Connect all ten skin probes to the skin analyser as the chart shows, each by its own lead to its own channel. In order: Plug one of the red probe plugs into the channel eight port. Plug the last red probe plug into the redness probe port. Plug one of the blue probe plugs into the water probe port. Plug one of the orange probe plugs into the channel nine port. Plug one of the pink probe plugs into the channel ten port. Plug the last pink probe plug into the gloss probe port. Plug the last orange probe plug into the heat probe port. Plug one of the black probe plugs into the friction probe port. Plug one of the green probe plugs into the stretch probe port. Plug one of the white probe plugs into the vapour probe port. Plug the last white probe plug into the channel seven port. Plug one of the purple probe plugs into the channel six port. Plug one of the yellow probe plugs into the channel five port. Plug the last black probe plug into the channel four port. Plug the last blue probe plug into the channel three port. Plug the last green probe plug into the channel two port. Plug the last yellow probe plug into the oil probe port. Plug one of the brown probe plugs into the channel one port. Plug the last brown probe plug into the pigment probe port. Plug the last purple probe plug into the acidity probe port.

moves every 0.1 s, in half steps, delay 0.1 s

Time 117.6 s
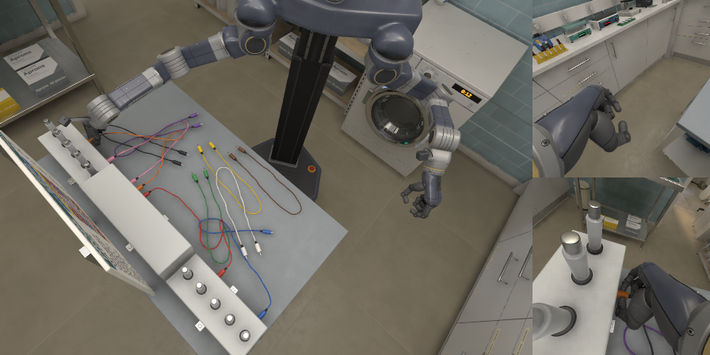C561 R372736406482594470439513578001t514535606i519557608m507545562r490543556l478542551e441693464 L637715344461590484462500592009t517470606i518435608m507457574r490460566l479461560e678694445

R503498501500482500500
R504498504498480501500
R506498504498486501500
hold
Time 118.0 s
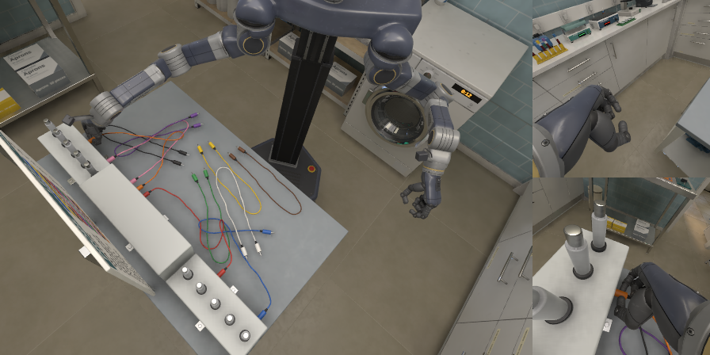C561 R372736406485594468431513571001t517535606i519557608m507545562r490543556l478542551e442694469 L637715344461591484462500592009t517470606i518435608m507457574r490460566l479461560e677694446

Rt503518489i504481487
Rt503520488i504480486
Rt502515491i503484490
Rt501506497i501494497
Rt500499500i500501500
Rt500498500i500502500
Rt500497500i500503499
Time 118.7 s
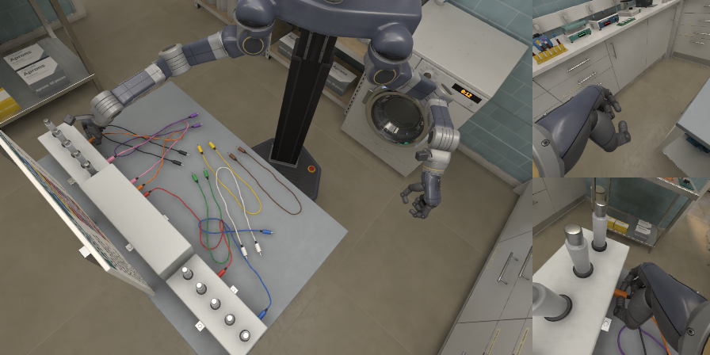C561 R372736406486594468430513570004t517534606i519559609m507545562r490543556l478542551e442694469 L637715344461591484462500592009t517470606i518435608m507457574r490460566l479461560e677694446

Rt500496500i500503499
Rt500495500i499506499m500499505r500498504l500498504
Rt501498500m500499506l500499503
Ri499502500m499501507r500498507l501498506
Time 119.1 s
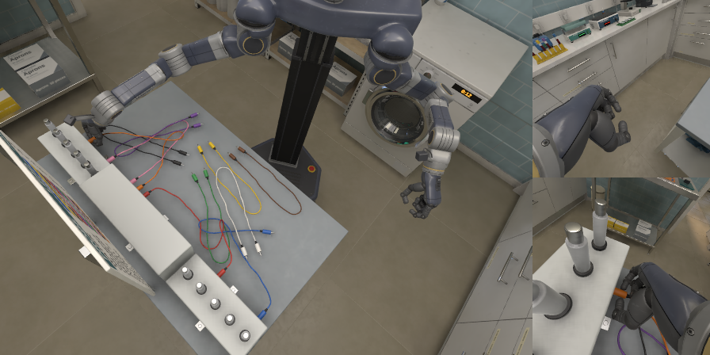C561 R373736406486594468430513570010t517529606i518564607m507544565r490542558l478541553e442694469 L637715344461591484462500592009t517470606i518435608m507457574r490460566l479461560e677694446

Rm499500506r500500504l500499503
Rm500500505r500500504
R499496503m500500502l500500502
R499494503m500500502r500500502
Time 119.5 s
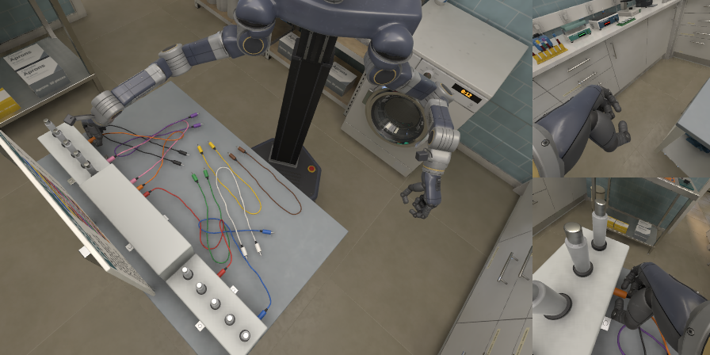C561 R372736406486594468430513570010t518529606i517565608m506544572r490541563l478539556e442694469 L637715344461591484462500592009t517470606i518435608m507457574r490460566l479461560e677694446

R502484504r500500502
R504472504500496500500l500500502
R509468504500490500500m500500501r500499501
R517472503500482500500
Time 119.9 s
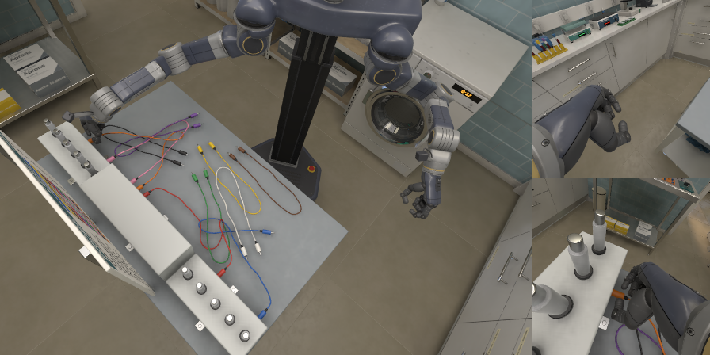C561 R373731407487594467428513568010t518529606i517565608m506544574r490541566l478539559e441693471 L637715344461591484462500592009t517470606i518435608m507457574r490460566l479461560e677694446

R529478499501472502500l501500500e504502534
R538486496499466503500e509508540
R540492495499464503500e514512540
R540494495499464503500e515514537
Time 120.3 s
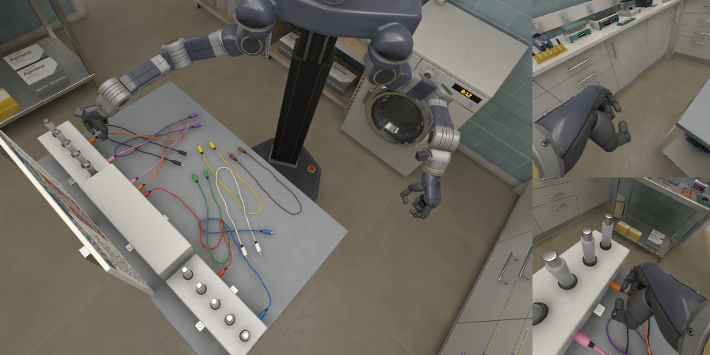C561 R381728406493593465414512549010t518530606i517565608m506544574r490540566l479539559e443695479 L637715344461591484462500592009t517470606i518435608m507457574r490460566l479461560e677694446

R540496495499464503500e516514537
R540498495499464503500e518514536
R538500496499464503500e516512532
R536500495499466503500e515510530
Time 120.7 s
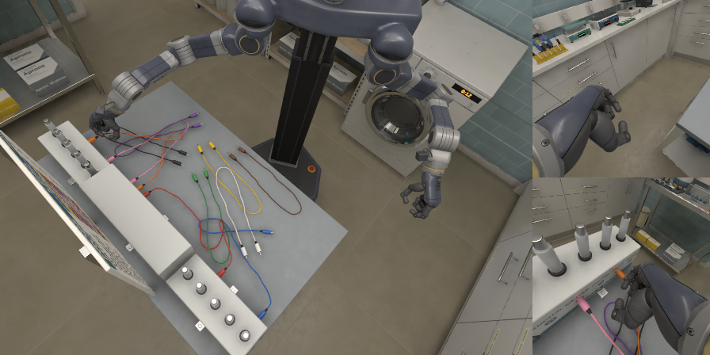C561 R388728404499593464404510527010t518529606i517565608m506544574r490540566l479539559e446697485 L637715344461591484462500592009t517470606i518435608m507457574r490460566l479461560e677694446

R536498495496466502500e516508528
R538498494496464502500e516508528
R540500495496464502500e518508527
R540500495498464501500
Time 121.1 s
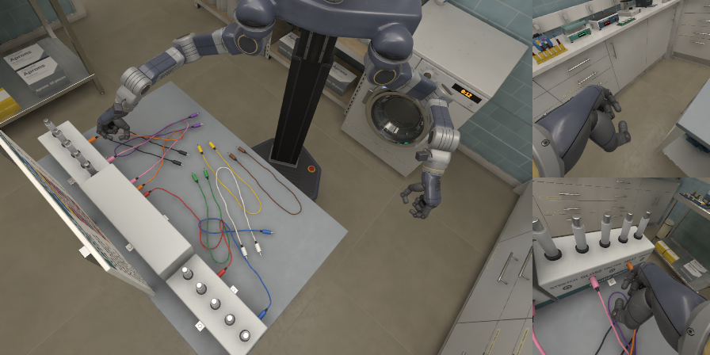C561 R397728403507593464400508500010t518530606i517565608m506544574r490540566l479539559e449699491 L637715344461591484462500592009t517470606i518435608m507457574r490460566l479461560e678694446

R538498494499464503500
R536498495496466502500
R538498494496466502500
R538500494496464502500
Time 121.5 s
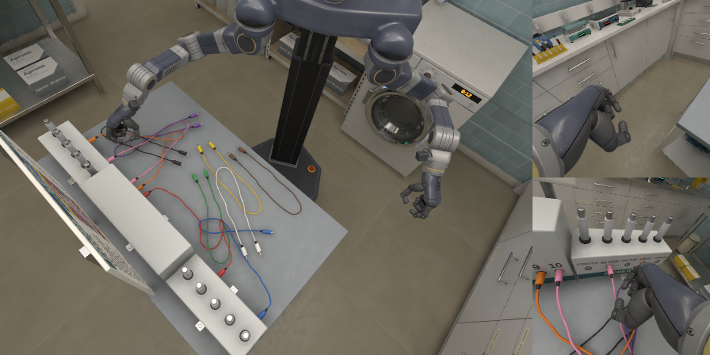C561 R405728401515592465404506474010t518530606i517565608m506544574r490540566l479539559e453701496 L637715344461591484462500592009t517470606i518435608m507457574r490460566l479461560e677694446

R539500494498464501500e506496517
R540498495498464501500e504494516
R538498496496464500500e505496513
R539500494496464500500
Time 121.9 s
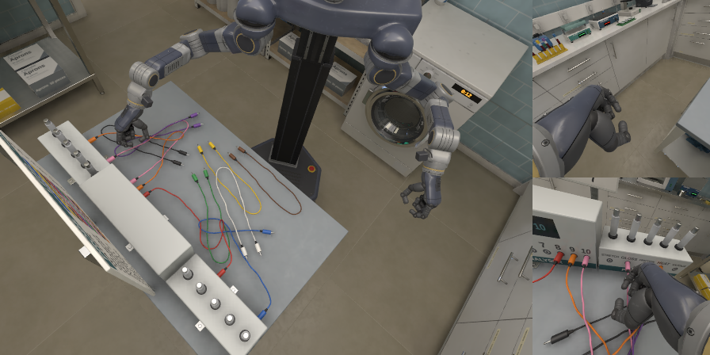C561 R414728400523592469414504449010t518530606i517565608m506544574r490540566l479539559e455700499 L637715344461591484462500592009t517470606i518435608m507457574r490460566l479461560e677694446

R538498494496466500500
R536498495497466499500
R536498495497466499500
R539500494497464499500
